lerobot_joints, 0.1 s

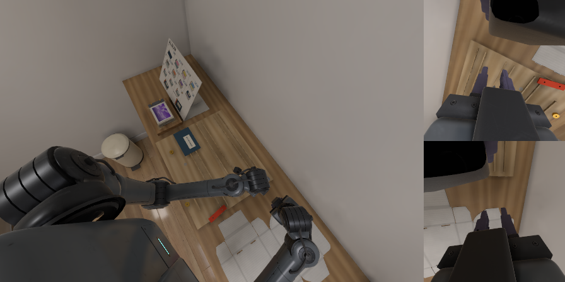R joints -4 -5 -3 112 -51 -93 -37, 426 -133 157, 28 6 -96, 96 -2 28, 30. L joints 4 -1 -38 103 5 -92 -56, 418 -22 158, 23 -14 -96, -97 -2 -22, 30. Torso joints 595. Base. Head 47 66. Camera 201 43 885, 28 30 -91, 73 -68 0
{"right_j1.pos": -4.3, "right_j2.pos": -4.9, "right_j3.pos": -3.3, "right_j4.pos": 112.0, "right_j5.pos": -50.8, "right_j6.pos": -92.6, "right_j7.pos": -37.0, "right_grip.pos": 31, "left_j1.pos": 4.2, "left_j2.pos": -0.9, "left_j3.pos": -37.8, "left_j4.pos": 103.3, "left_j5.pos": 4.6, "left_j6.pos": -91.9, "left_j7.pos": -56.1, "left_grip.pos": 32, "t1.pos": 594.9, "forward.pos": 0.0, "left.pos": 0.0, "turn_left.pos": 0.0, "pan.pos": 46.9, "tilt.pos": 66.0}

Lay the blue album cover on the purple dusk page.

{"right_j1.pos": -4.3, "right_j2.pos": -5.0, "right_j3.pos": -3.1, "right_j4.pos": 112.0, "right_j5.pos": -50.9, "right_j6.pos": -92.6, "right_j7.pos": -37.1, "right_grip.pos": 31, "left_j1.pos": 4.3, "left_j2.pos": -0.9, "left_j3.pos": -37.9, "left_j4.pos": 103.2, "left_j5.pos": 4.6, "left_j6.pos": -92.0, "left_j7.pos": -56.0, "left_grip.pos": 32, "t1.pos": 594.9, "forward.pos": 15.3, "left.pos": -5.5, "turn_left.pos": 5.8, "pan.pos": 46.9, "tilt.pos": 66.0}
